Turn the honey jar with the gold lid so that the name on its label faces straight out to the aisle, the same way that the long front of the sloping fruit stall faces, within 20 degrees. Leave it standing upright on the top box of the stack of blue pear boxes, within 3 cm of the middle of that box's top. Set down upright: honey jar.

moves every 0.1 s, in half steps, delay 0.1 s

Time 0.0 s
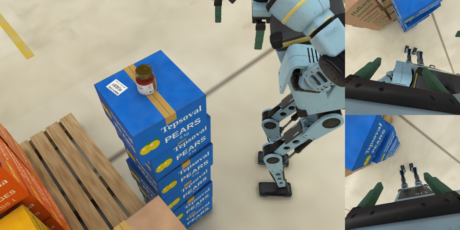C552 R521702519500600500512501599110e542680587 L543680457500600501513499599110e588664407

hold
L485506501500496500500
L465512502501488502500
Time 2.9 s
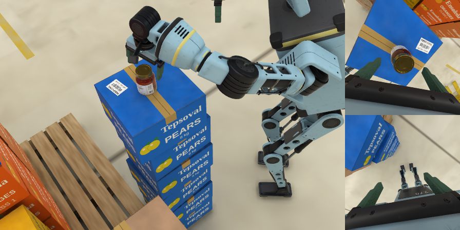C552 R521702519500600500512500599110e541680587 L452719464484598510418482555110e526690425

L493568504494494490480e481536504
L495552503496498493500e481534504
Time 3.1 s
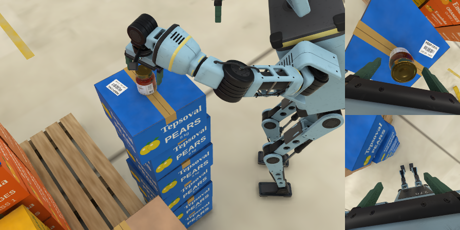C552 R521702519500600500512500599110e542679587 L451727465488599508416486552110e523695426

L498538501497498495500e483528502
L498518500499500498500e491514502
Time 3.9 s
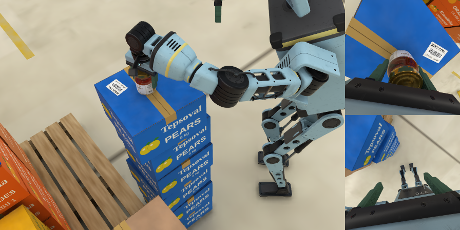C552 R521702519500600500512500599110e542680587 L451734465491599505415489552070e520701426

hold
hold
L506494499500498498500
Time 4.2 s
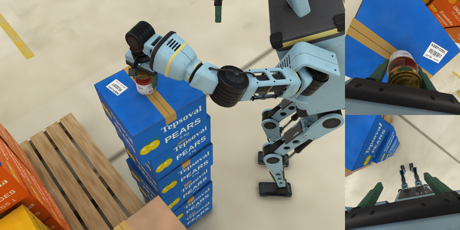C552 R521702519500600500512500599110e542680587 L451733465491599505415490552069e520701426

L512486495500494498500
L517482490499488496500
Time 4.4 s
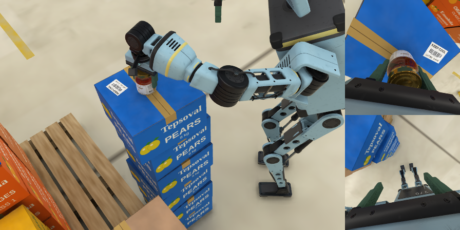C552 R521702519500600500512500599110e541680587 L451733465492600505415490551068e520701426

L519482488498476493500
L514486493499452494500
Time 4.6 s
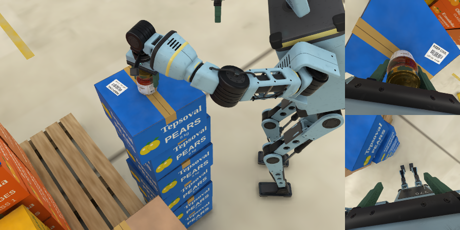C552 R521702519500600500512500599110e541680587 L453732464493600504413492548067e521700426

L506490499503428495500
L500492500505410497500e497500503
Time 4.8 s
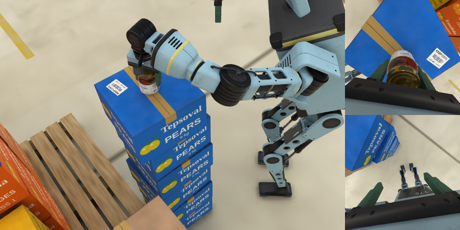C552 R521702519500600500512500599110e542680587 L454731463495600503406495533068e521698426

L500494500505402497500
L500498500505398497500
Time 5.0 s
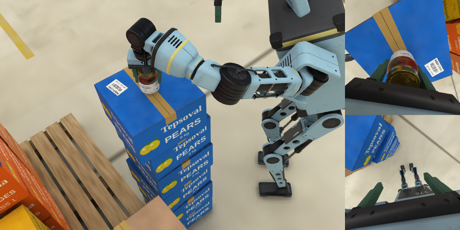C552 R521702519500600500512500599110e542680587 L454730463496600503400496500068e521698426

L502496500505400497500e500496502
L502496500503414497500
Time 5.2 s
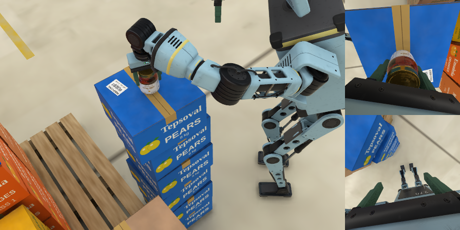C552 R521702519500600500512500599110e542680587 L454730463496600503407497463068e522697426

L500498500503434497500e500506500
L500496500502462500500
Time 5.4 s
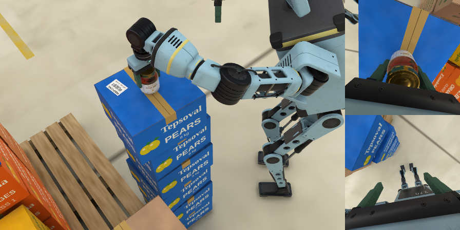C552 R521702519500600500512500599110e541680587 L454730463496600503425499434068e522698426

hold
L502496500500498500500
